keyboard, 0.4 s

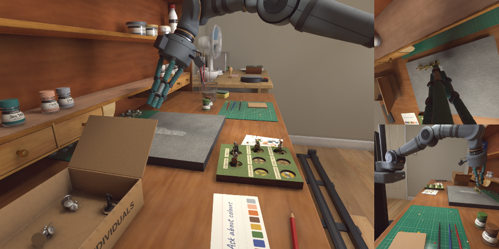R -103 147 647, -44 87 -22, -16 17 97, 17. Base. Camera 245, -1 32 95, 100 2 0

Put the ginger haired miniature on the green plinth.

> a6 f17 s3 x3
